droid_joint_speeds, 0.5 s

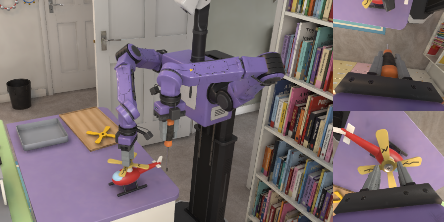R joints 115 -16 54 64 -23 -80 134, 489 129 127, 0 0 -100, 75 66 0, 44. L joints 169 47 21 106 -16 -101 138, 444 321 319, -1 0 -100, -99 17 1, 30. Torso joints 751. Base. Camera 1111 1177 939, -55 -71 -44, -81 59 4

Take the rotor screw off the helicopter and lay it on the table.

[0.00, 0.00, 0.00, -0.01, 0.01, 0.00, 0.00, 0.96, 0.00, 0.00, 0.00, 0.00, 0.00, 0.00, 0.00, 0.78, 0.000, 0.000, 0.000, 0.000]
